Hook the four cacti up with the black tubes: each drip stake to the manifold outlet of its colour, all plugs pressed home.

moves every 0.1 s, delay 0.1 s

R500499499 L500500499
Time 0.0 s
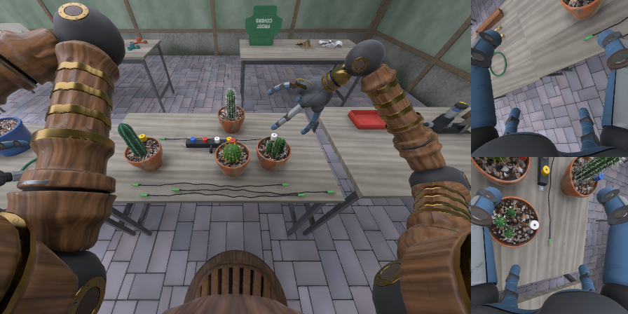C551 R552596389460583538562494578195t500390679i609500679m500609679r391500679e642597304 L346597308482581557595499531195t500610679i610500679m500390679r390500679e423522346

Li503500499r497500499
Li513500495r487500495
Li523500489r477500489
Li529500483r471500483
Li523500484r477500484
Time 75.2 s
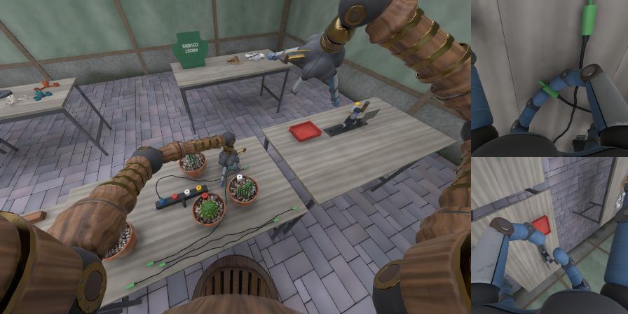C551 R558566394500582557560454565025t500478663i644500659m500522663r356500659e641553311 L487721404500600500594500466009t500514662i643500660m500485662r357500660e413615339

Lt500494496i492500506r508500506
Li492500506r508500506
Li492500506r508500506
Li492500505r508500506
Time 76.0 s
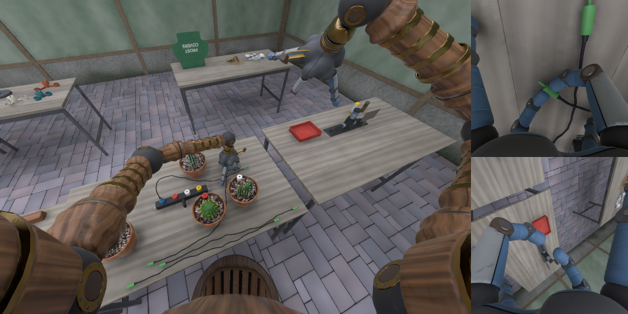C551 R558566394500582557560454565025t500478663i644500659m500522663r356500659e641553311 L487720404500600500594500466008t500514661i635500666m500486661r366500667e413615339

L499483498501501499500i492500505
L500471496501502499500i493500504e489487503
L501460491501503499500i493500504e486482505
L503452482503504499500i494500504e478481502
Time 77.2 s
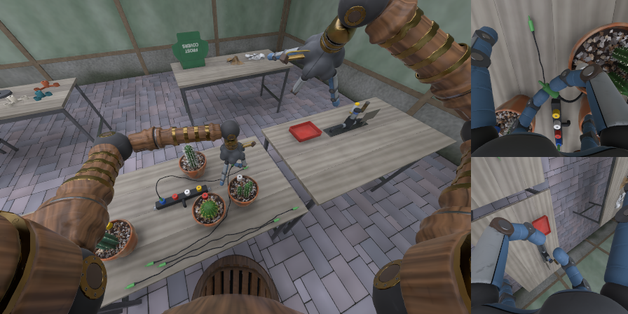C551 R558566394500582557560454565025t500478663i644500659m500522663r356500659e641553311 L495669375504599511587502451008t500514662i615500677m500486662r371500671e392594340

L510467469493505503500e513485510
L511479482493504503500e517490510
L513491495495503502500e520495509
L513501505497502501500e518500507
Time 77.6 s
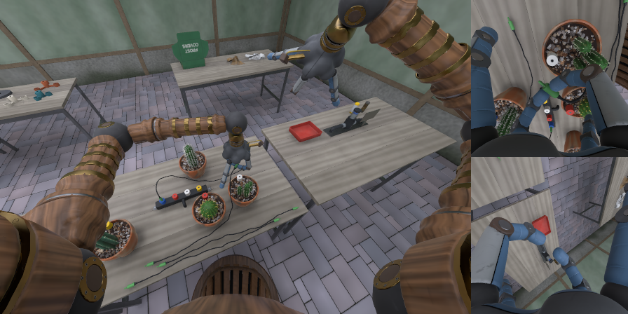C551 R558566394500582557560454565025t500478663i644500659m500522663r356500659e641553312 L500658364501600502584501445008t500514662i615500677m500486662r371500671e398589345

L510506510e515502505
L506505508
hold
hold
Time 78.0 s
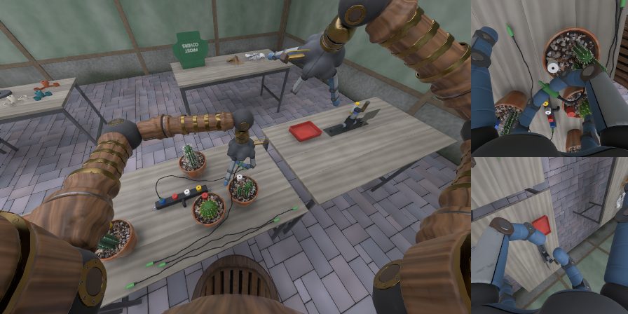C551 R558566394500582557560454565025t500478663i644500659m500522663r356500659e641553311 L504659367500600500583500444008t500514662i615500677m500486662r371500671e402589345

hold
L502507503
L505517506
L505529505
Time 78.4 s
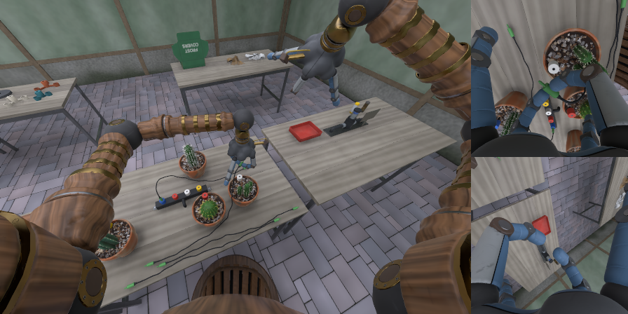C551 R558566394500582557560454565025t500478663i644500659m500522663r356500659e641553312 L505662369500600500583500444008t500514662i615500677m500486662r371500671e404591346

L503538503e506519496
L500537501e504516496
L499528500e502514496
L499519499e501510497
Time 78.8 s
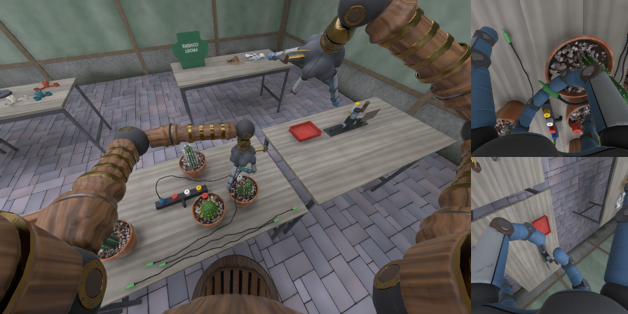C551 R558566394500582557560454565025t500478663i644500659m500522663r356500659e641553311 L506677370500600500583500444008t500514661i615500677m500486662r371500671e405598344

L499513499
L500509499
L500508499
L499507499
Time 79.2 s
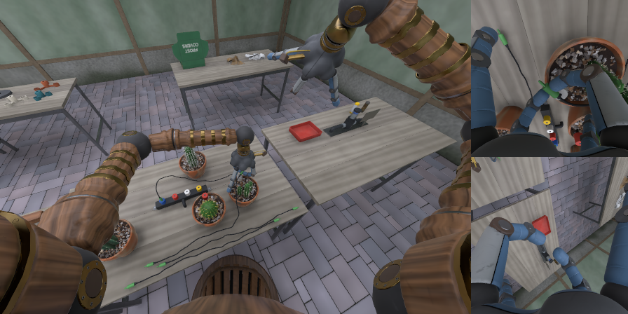C551 R558566394500582557560454565025t500478663i644500659m500522663r356500659e641553311 L506683370500600500583500444008t500514661i615500677m500486662r371500671e406601343

L498507498
L497506497
L497504497
hold
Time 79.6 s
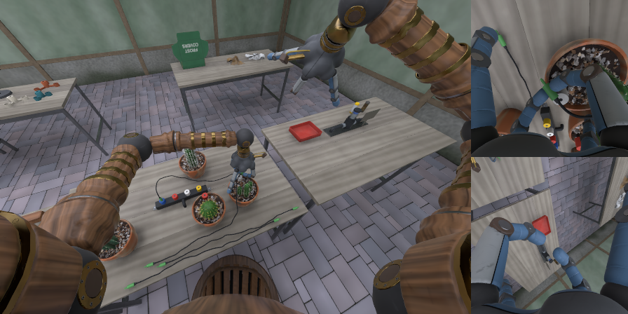C551 R558566394500582557560454565025t500478663i644500659m500522663r356500659e641553311 L506686370500600500583500444008t500514661i615500677m501486662r371500671e406602343

hold
hold
L498501497
L497502497
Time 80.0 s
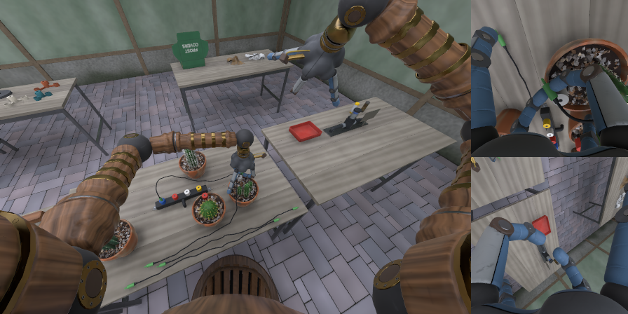C551 R558566394500582557560454565025t500478663i644500659m500522663r356500659e641553311 L506686370500600500583500444008t500514661i615500677m501486662r371500671e406602343

L497502497
Lm498510493
L498501497
hold
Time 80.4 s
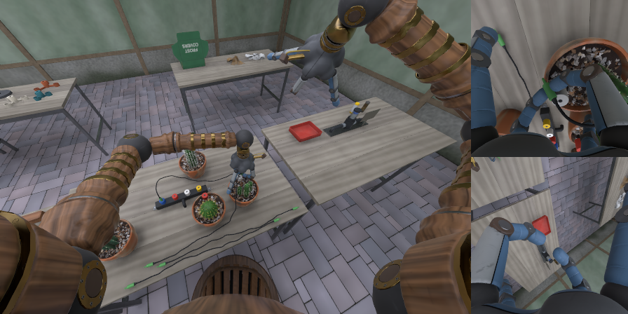C551 R558566394500582557560454565025t500478663i644500659m500522663r356500659e641553311 L506686370500600500583500444008t500514661i615500677m501486662r371500671e406603342

hold
hold
hold
Lt500489493i503500499m498517487r499500499
Lt500484488m498524479
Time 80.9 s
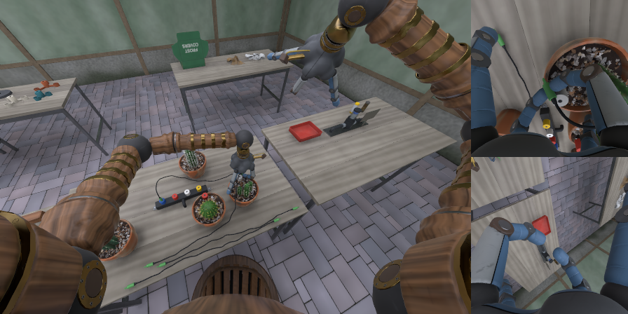C551 R558566394500582557560454565025t500478663i644500659m500522663r356500659e641553311 L506687370500600500583500444008t500514661i615500677m501486662r371500671e406603342

Lt500484487i502500499m498525478
Lt500484487i499500500
L498498498r497500498
L499495499
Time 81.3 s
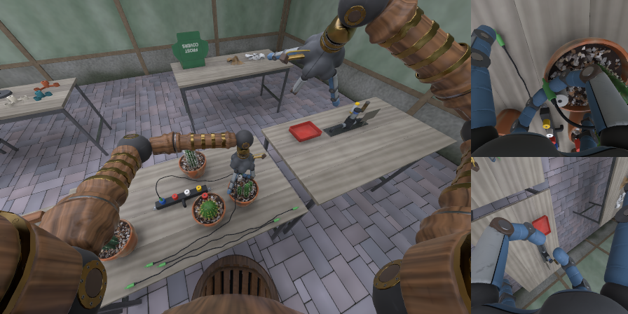C551 R558566394500582557560454565025t500478663i644500659m500522663r356500659e641553311 L506687369500600500583500444007t500513661i617500676m501486661r374500673e406603342

L499487500499499500500
L499475499497498501500t500487491i498500501m498522483r497500498e504487506
L498472497492494503500t500489493m498519486e508487507
L495478492485489506500t500489491i499500501m498520484e515492507
